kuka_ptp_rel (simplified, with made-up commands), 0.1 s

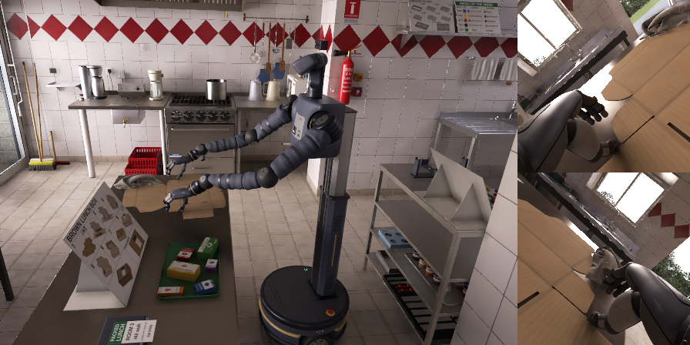R joints 37 33 -28 49 81 -23 -44, 720 -378 906, 40 9 -91, 89 19 41, 40, tips 15 20 124, 21 75 125, 4 75 125, -12 76 122, -28 78 109. L joints 52 8 -69 50 8 -33 56, 728 22 903, 31 -6 -95, -93 20 -31, 40, tips 15 -21 124, 21 -75 125, 4 -76 125, -12 -76 122, -27 -78 109. Torso joints 831. Base. Camera 725 1620 1740, -23 -90 -38, -97 24 3

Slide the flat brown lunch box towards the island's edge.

R: PTP_REL {A1 -1.25, A2 0.73, A3 -0.93, A4 3.12, A5 -3.92, A6 0.81, A7 5.41}
R: GRIP(42.1)
L: PTP_REL {A1 -0.69, A2 1.58, A3 0.18, A4 2.61, A5 -0.27, A6 -0.85, A7 0.21}
L: GRIP(41.5)
